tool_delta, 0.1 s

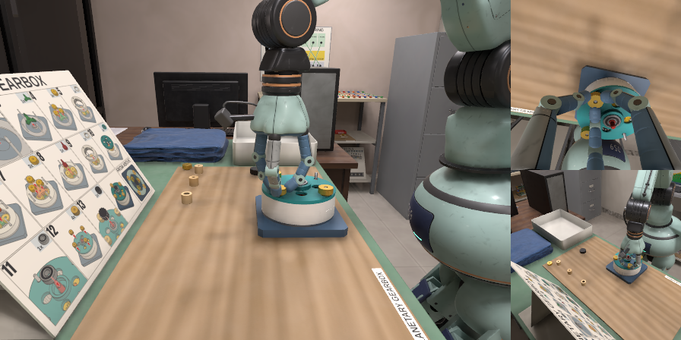R 41 198 524, 1 100 -1, 28 0 96, 18, tips 0 -17 146, 14 8 145, -16 7 145. Base. Camera 288, 0 31 95, 100 -1 0

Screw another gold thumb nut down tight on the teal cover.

R500500500500500494485t501521489i472491482m522481482 B500500500
